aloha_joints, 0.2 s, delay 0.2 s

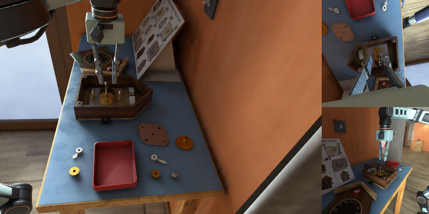R joints 25 69 83 98 -70 81 -13, 501 199 142, 0 -1 -100, -99 13 0, 26. Torso joints 363. Camera 426 -377 540, 32 68 -66, 94 -32 13
[0.442, 1.198, 1.454, 1.705, -1.217, 1.422, -0.231, 0.19, 0.363]

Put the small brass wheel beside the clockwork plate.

[0.412, 1.242, 1.374, 1.741, -1.273, 1.335, -0.131, 0.19, 0.363]
